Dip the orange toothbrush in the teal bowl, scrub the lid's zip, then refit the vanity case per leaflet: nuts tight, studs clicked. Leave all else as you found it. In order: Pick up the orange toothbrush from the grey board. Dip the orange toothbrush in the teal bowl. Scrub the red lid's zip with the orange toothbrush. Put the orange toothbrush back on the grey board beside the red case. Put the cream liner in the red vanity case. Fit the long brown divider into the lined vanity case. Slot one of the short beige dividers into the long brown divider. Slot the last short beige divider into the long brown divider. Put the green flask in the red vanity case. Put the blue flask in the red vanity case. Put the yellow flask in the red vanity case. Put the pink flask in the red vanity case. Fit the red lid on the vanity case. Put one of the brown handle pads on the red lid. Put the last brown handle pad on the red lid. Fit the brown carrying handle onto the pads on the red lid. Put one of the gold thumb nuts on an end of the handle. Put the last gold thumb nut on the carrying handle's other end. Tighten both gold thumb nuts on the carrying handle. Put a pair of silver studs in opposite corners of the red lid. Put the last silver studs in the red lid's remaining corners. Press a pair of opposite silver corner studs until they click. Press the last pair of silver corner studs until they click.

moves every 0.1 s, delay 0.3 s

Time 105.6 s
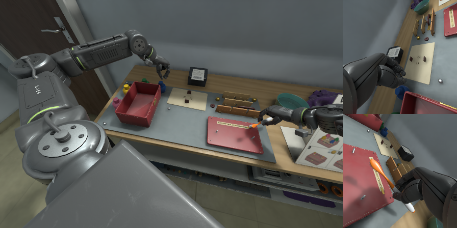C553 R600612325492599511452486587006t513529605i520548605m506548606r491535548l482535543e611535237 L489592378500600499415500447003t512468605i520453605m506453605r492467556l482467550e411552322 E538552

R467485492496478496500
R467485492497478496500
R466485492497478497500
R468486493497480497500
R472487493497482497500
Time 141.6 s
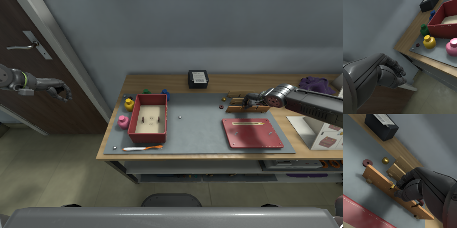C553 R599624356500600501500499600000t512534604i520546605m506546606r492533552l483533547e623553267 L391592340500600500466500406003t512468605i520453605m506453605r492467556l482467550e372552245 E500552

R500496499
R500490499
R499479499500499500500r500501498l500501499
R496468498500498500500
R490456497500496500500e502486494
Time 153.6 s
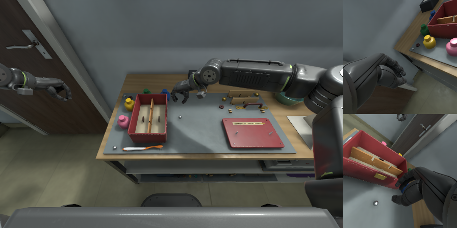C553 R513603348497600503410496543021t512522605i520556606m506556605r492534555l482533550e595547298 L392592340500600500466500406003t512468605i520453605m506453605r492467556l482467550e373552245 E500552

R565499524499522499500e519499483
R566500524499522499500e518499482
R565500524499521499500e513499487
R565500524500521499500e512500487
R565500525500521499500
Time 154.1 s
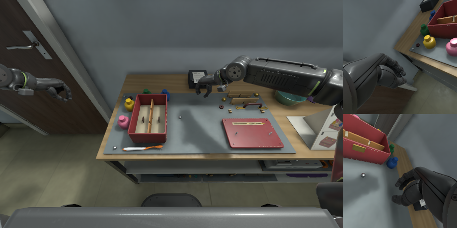C553 R540603359498600502427497569021t512522605i520556606m506556605r492534555l482533550e607546289 L391592340500600500466500406003t512468605i520453605m506453605r492467556l482467550e372552245 E500552

R565503525500521499500
R565506525500521500500
R565507524500522500500
R564509524500522499500e497505504
R564509524500522499500e494505507
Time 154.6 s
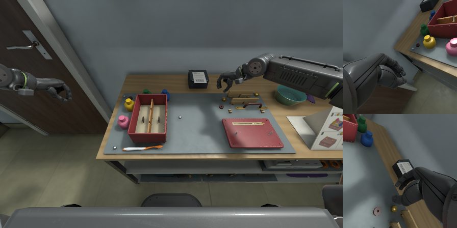C553 R568604370499600501452499588021t512522605i520556606m506556605r492534555l482533550e612547284 L391592340500600500466500406003t512468605i520453605m506453605r492467556l482467550e372552245 E500552

R564510525500521499500e489506513
R563510524500521499500
R557509522500519499500
R547508518500516499500
R530504511500510499500
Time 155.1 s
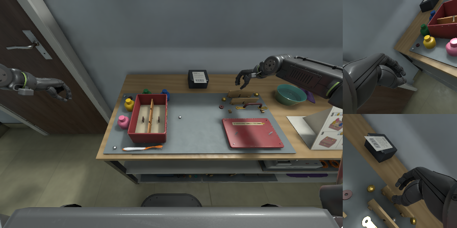C553 R595608381499600500481500598021t512522605i520556606m506556605r492534555l482533550e611549285 L391592340500600500466500406003t512468605i520453605m506453605r492467556l482467550e372552245 E500552

R514502505
hold
hold
hold
hold
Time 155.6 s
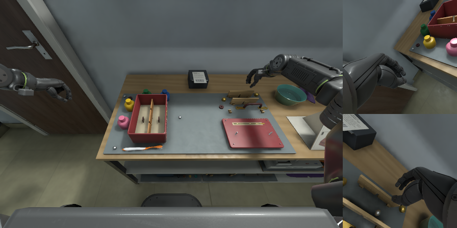C553 R611610387500600499499501600021t512522605i520556606m506556605r492534555l482533550e605553290 L391592339500600500466500406003t512468605i520453605m506453605r492467556l482467550e372552244 E500552

hold
hold
R499499500
hold
hold
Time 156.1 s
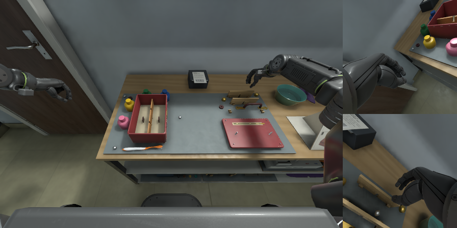C553 R611610387500600500499500600021t512522605i520556606m506556605r492534555l482533550e605553291 L391592339500600500466500406003t512468605i520453605m506453605r492467556l482467550e372552244 E500552

hold
hold
R500511497
R500523496501501500500
R500529496
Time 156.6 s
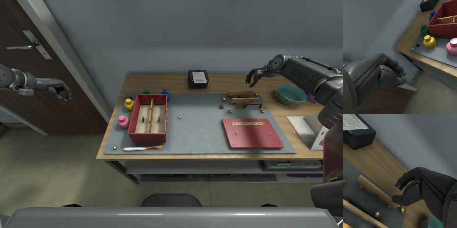C553 R610610387500600500499500600021t512522605i520556606m506556605r492534555l482533550e605553291 L391592339500600500466500406003t512468605i520453605m506453605r492467556l482467550e372552244 E500552

R500528496
R500524497
R500520498
R500513499
R500506499
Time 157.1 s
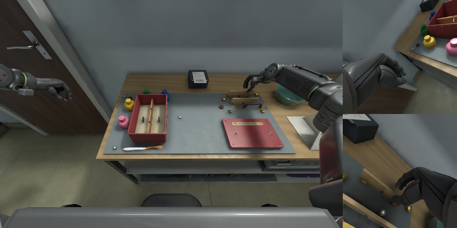C553 R610620386500600500500500600021t512522605i520556606m506556605r492534555l482533550e605557291 L391592339500600500466500406003t512468605i520453605m506453605r492467556l482467550e372552244 E500552

hold
Rt501504500i500496500m500498501
R500500498t501507500i500494500m500495501
Ri500494500m500495500
R500500499t500506500i500494500m500494500
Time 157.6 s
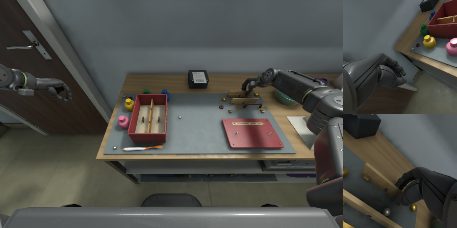C553 R610624386500600500500500600021t512522605i520556606m506556605r492534555l482533550e603561291 L391592339500600500466500406003t512468605i520453605m506453605r492467556l482467550e372552244 E500552

Rt500506500i500494500m500494500
Rt500506500i500494500m500494500
Rt500506499i500493499m500493499
Rt501510496i499494497m499495497
Rt503527486i497487493m498488492r500500498l500500499
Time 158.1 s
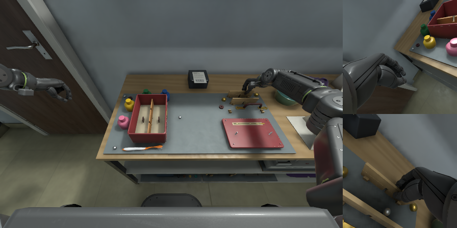C553 R610624386500600500500500600004t513531605i520548606m506548606r492534555l482533550e603561291 L391592339500600500466500406003t512468605i520453605m506453605r492467556l482467550e372552244 E500552

Rt506541472i495480488m498482487l500500498
Rt507543468i494478487m499480486r500500497
Rt508541470l501500498
Ri495477487r500500498l501500498
Rr500500498
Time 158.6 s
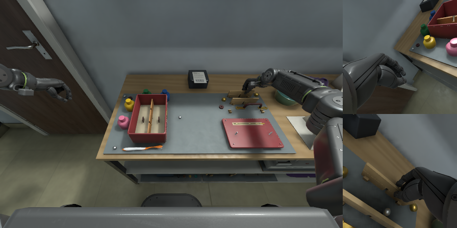C553 R610625386500600500500500600000t512533604i520546605m503546605r492534554l482533548e603561291 L391592339500600500466500406003t512468605i520453605m506453605r492467556l482467550e372552244 E500552

Rr500500498l500500498
hold
Rr500500498l500500498
hold
R500499498
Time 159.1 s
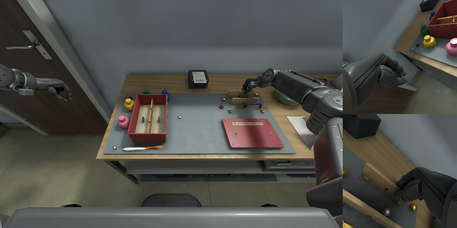C553 R610624386500600501500499600000t513534604i520546605m505546605r492534551l482533546e603561291 L391592339500600500466500406003t512468605i520453605m506453605r492467556l482467550e372552244 E500552

Rt507540471r500501498l500501499
R500499497
hold
hold
hold
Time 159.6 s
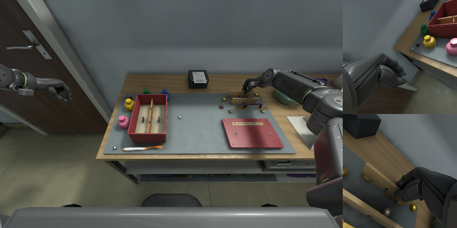C553 R610624386500600501499499600000t513534604i520546605m505546605r492534548l482534544e603561291 L391592339500600500466500406003t512468605i520453605m506453605r492467556l482467550e372552244 E500552

R500492498
R499484498
R493473496e507482497
R483466494e509474495
R469462489
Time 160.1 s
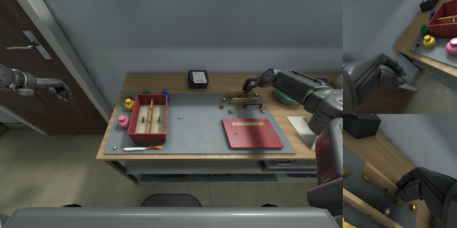C553 R610623386500600501500499600000t513534604i520546605m505546605r492534548l482534543e604560291 L391592339500600500466500406003t512468605i520453605m506453605r492467556l482467550e372552244 E500552

R456460486
R447460483
R444459483
R443459483500500500500
R443460483e496476500
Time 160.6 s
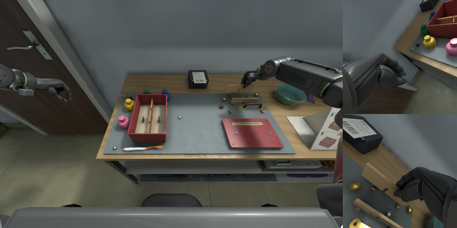C553 R599609383501600501500499600000t513534604i520546605m505546605r492534548l482534543e609550287 L391592339500600500466500406003t512468605i520453605m506453605r492467556l482467550e372552244 E500552

R441463482e491474504
R440466481499500499500e488478507
R437473481e484480510
R435481481e480483514
R433489480e477486517
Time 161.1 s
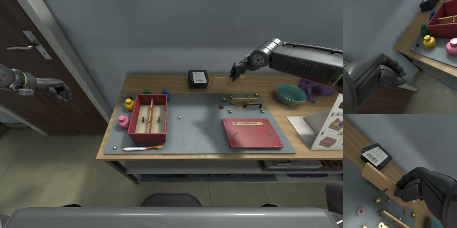C553 R575593376501600501500499600000t513534604i520546605m505546605r492534548l482534543e609539285 L391592340500600500466500406003t512468605i520453605m506453605r492467556l482467550e372552245 E500552

R432495480500499500500e473487519
R432498479
R432500479500500499500
R433501480
R433504480e457494523
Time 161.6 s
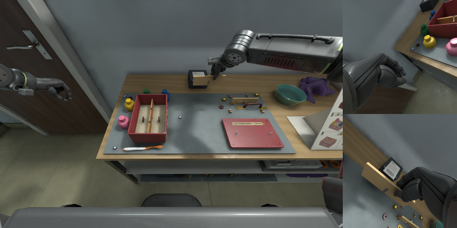C553 R548587368503600501500499600000t513534604i520546605m505546605r492534548l482534543e602532290 L391592340500600500466500406003t512468605i520453605m506453605r492467556l482467550e372552245 E500552

R433508480e454496522
R434511480500499500500e450498521
R435514480
R435515480
R435517480500500499500t506540471i495476486m498480487r500501499l500501499
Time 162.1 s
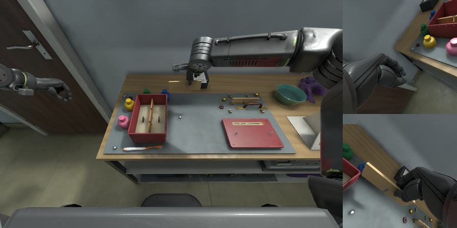C553 R519588360504600501500499600000t513534604i520546605m505546605r492534548l482534543e585528300 L392592340500600500466500406003t512468605i520453605m506453605r492467556l482467550e373552245 E500552

R436517480e441510512
R442515482e444510508
R452512484e451504503
R469508489e467501500
hold
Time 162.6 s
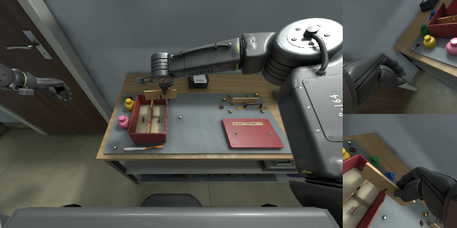C553 R491596352506600500500500600000t513534604i520546605m506546605r492535547l482535542e562531307 L392592340500600500466500406003t512468605i520453605m506453605r492467556l482467550e373552244 E500552

hold
hold
R501499499
hold
hold
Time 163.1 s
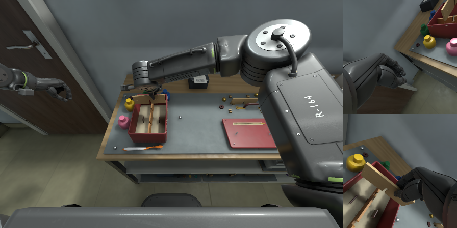C553 R481598349505600501500499600000t513534604i520546605m506546605r492535547l482535542e550531308 L392592340500600500466500406003t512468605i520453605m506453605r492467556l482467550e373552245 E500552

hold
R502499499
hold
R502499500
hold
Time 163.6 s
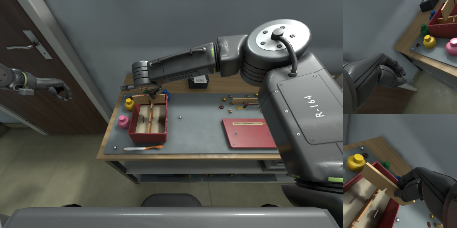C553 R481598349505600501500499600000t513534604i520546605m506546605r492535547l482535542e550531308 L392592340500600500466500406003t512468605i520453605m506453605r492467556l482467550e373552245 E500552

hold
hold
R502502498503499501500
R503505497506499502500
R502508497506499502500
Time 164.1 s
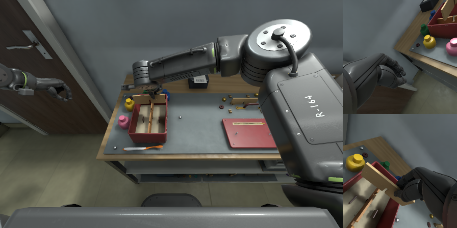C553 R481598349505600501500499600000t513534604i520546605m506546605r492535547l482535542e550531308 L392592340500600500466500406003t512468605i520453605m506453605r492467556l482467550e373552245 E500552

R501509498
R500509499
R499509499
R500512499500500502500
R502514499500500504500
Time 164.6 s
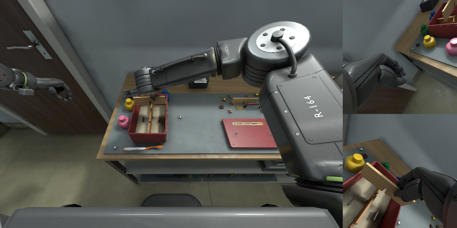C553 R481601349503600506499494600000t513534604i520546605m506546605r492535547l482535542e551532308 L392592340500600500466500406003t512468605i520453605m506453605r492467556l482467550e373552245 E500552

R504516499500500504500
R504516499500500504500
R502515499e500509502
R501514499e498507501
R501515499
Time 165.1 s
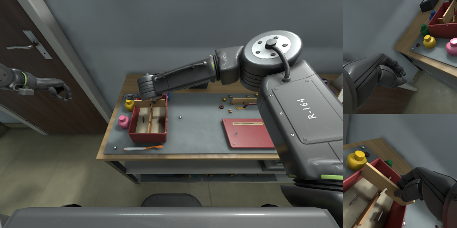C553 R481607349500600506499494600000t513534604i520546605m506546605r492535547l482535542e551536309 L392592340500600500466500406003t512468605i520453605m506453605r492467556l482467550e373552245 E500552

R501516499
R501517499
R501517499
R501516499
R501514499
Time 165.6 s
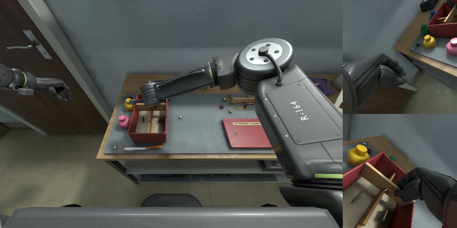C553 R481614349498600506499494600000t513534604i520546605m506546605r492535547l482535542e551539309 L392592340500600500466500406003t512468605i520453605m506453605r492467556l482467550e373552245 E500552

R501514499
R501512499
R501508499
hold
hold
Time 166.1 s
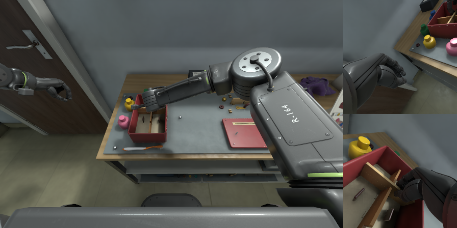C553 R481620349498600506499494600000t513534604i520546605m506546605r492535547l482535542e550544310 L392592340500600500466500406003t512468605i520453605m506453605r492467556l482467550e373552245 E500552

Rt504532481i496481490m498485491r500501500
Rt501512495i499493497m499494497
Rt500499500i500501500m500501500r500499500
Rt500499500i500501500m500501500r500499500
Rt500499500i499502500m500502500
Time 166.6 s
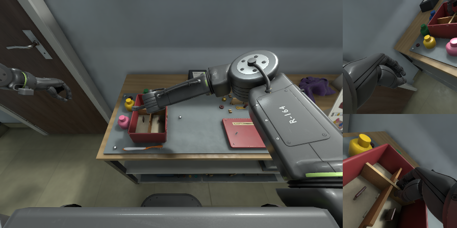C553 R481622349498600506499494600000t513534604i520546605m506546605r492536547l482535542e550546310 L392592340500600500466500406003t512468605i520453605m506453605r492467556l482467550e373552245 E500552

Rt500499500i499502500m500502500
Rt500494500i500505500m500505500r500500501l500499501
Rt500491500i500507500m500507500r500499503l501498502
Rt500493500i501505500m500505500r499501504l500499504
Rt500497500r500499505l500499503
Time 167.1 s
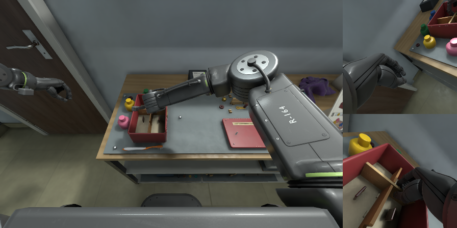C553 R481622349498600506499494600005t513531604i519549606m506549605r492535547l482535542e550546310 L392592340500600500466500406003t512468605i520453605m506453605r492467556l482467550e373552245 E500552

Rl500499505
Rr500500502
Rr500500502
hold
R501498499r500500502l500500501
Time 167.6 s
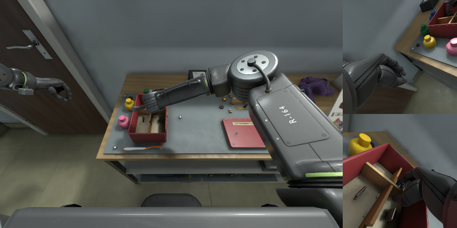C553 R481622349498600506499494600018t513524604i520555606m506555605r492534553l482533548e550546310 L392592340500600500466500406003t512468605i520453605m506453605r492467556l482467550e373552245 E500552

R501494499e499493499
R501487499r500500501
R501475499
R501464499
R501458498
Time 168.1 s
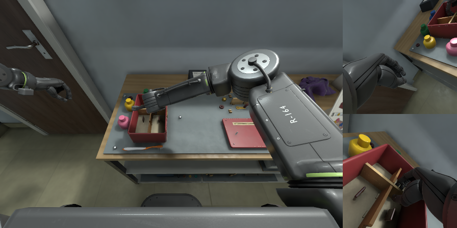C553 R481621349498600506499494600018t513524604i520555606m506555605r492534555l482532550e550545310 L392592340500600500466500406003t512468605i520453605m506453605r492467556l482467550e373552244 E500552

R501459499e506476496
R501471499
R501485499
hold
hold
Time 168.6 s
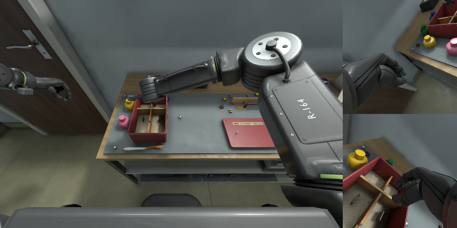C553 R481606349498600506499494600018t513524604i520555606m506555605r492534555l482533550e552537309 L392592340500600500466500406003t512468605i520453605m506453605r492467556l482467550e373552245 E500552

hold
R517497502t500498500i500502500m500502500
R534494505
R552492509499500500500e545492495
R561491511e552490491
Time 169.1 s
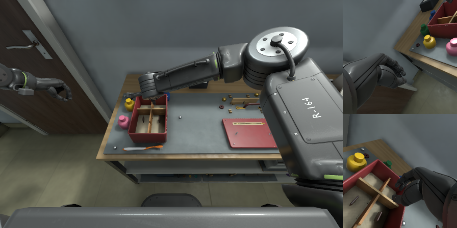C553 R482604349498600506499494600018t513524604i520555606m506555605r492534555l482533550e553534308 L392592340500600500466500406003t512468605i520453605m506453605r492467556l482467550e373552245 E500552

R566491511e555491487
R568491511499500499500e555493484
R568492511e554495481
R569493512498500499500e550497479
R569495512e549499476
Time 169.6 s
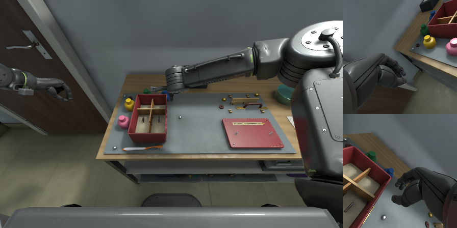C553 R504601353498600506499494600022t513522604i520557606m506557605r492534555l482533550e570531306 L392592340500600500466500406003t512468605i520453605m506453605r492467556l482467550e373552244 E500552

R569497512
R568497512
R569499512499500500500
R569500512
R569502512499500499500
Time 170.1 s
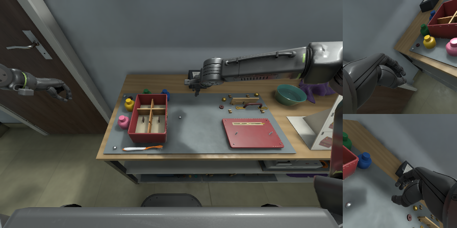C553 R533599359499600504498496600022t513522604i520557606m506557605r492534555l482533550e593530296 L392592340500600500466500406003t512468605i520453605m506453605r492467556l482467550e373552245 E500552

R569505512499501499500
R568509512
R567513512
R567516511499500499500
R567517511
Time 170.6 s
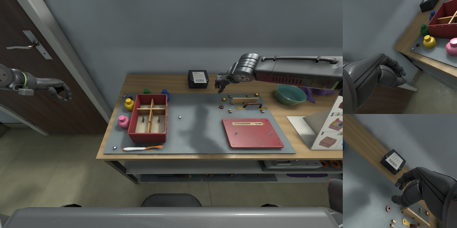C553 R561600365499600502499498600022t513522604i520557606m506557605r492534555l482533550e608535285 L391592340500600500466500406003t512468605i520453605m506453605r492467556l482467550e372552245 E500552

R565518511
R559516510
R549513508
R533508505
R516503502500500499500
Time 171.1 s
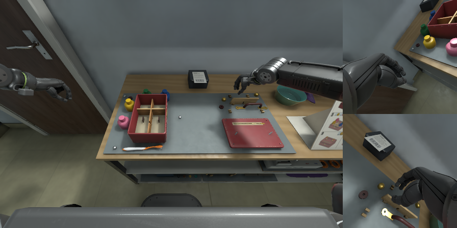C553 R589607370500600501498499600022t513522604i520557606m506557605r492534555l482533550e615541279 L391592340500600500466500406003t512468605i520453605m506453605r492467556l482467550e372552245 E500552

hold
hold
R500500499
hold
R500506499e497500505
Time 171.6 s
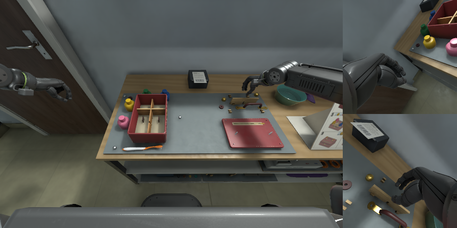C553 R600610372500600500498500600022t513522604i520557606m506557605r492534555l482533550e616545278 L391592340500600500466500406003t512468605i520453605m506453605r492467556l482467550e372552245 E500552

R499517498500501500500
R499526498
R500529498499501501500e497515505
R500526498e497516506
R500523498
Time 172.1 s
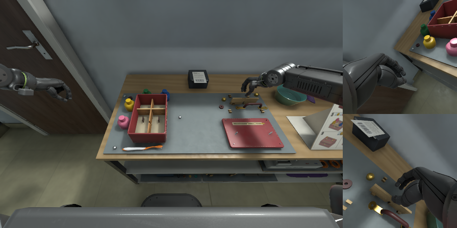C553 R599613372500600500499500600022t513522604i520557606m506557605r492534555l482533550e616545279 L391592340500600500466500406003t512468605i520453605m506453605r492467556l482467550e372552245 E500552

R500517498
R500510499
hold
hold
Rt500505500i500494500m500495500
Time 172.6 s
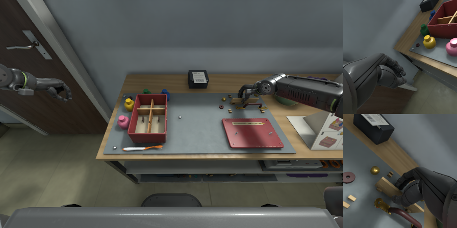C553 R599624371500600499499501600022t513522604i520557606m506557605r492534555l482533550e615550280 L391592340500600500466500406003t512468605i520453605m506453605r492467556l482467550e372552245 E500552

hold
R500500499t500505500i500494500m500495500
Rt500504500i500494500m500495500
Rt500504500i500494500m500495500
Rt500504500i500494500m500495500
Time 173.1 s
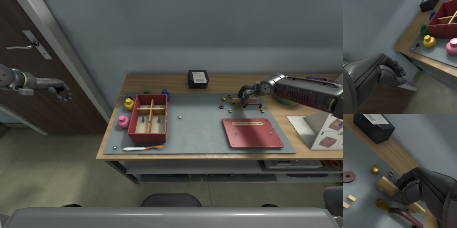C553 R599624372500600500499500600014t513526604i520552606m506553605r492534555l482533550e614551281 L391592340500600500466500406003t512468605i520453605m506453605r492467556l482467550e372552245 E500552

Rt500504500i499494499m500494500
Rt500499500i499498499m500494500
Rt501509497i498494498m499496498
Rt503527487i497487494m498490493r500500498l501501498
Rt506541474i495480489m498484487
